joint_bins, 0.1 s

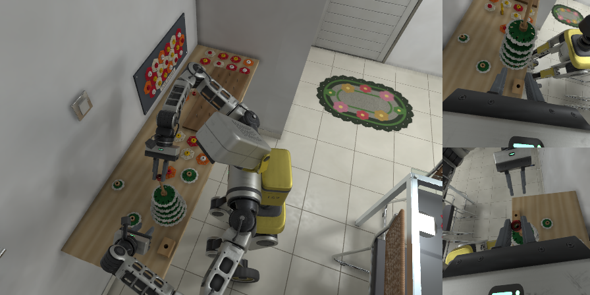R joints 120 27 -88 108 -60 51 0, 359 86 362, 9 70 -71, 99 -13 0, 20. L joints 82 69 -66 98 132 -91 112, 394 240 254, -15 -69 -71, -98 22 0, 37. Torso joints 354. Base. Camera 127 577 1288, 2 -57 -82, -100 -7 3

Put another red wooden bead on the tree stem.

127 128 127 129 127 127 129 41 128 128 128 128 128 128 128 86 128 128 128 128
